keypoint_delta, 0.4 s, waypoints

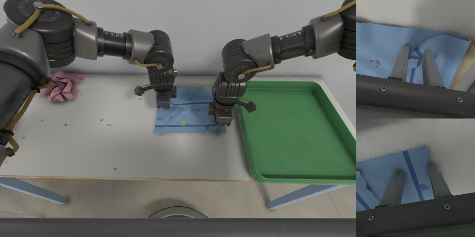R 147 550 358, 0 100 0, -2 0 -100, 40. L -51 545 458, 0 97 24, 2 -24 97, 23. Base. Head 0 55. Camera 564, 0 82 57, 100 0 0

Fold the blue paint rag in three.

R500502500 L488502502500500499500499499 B500500500 E500500
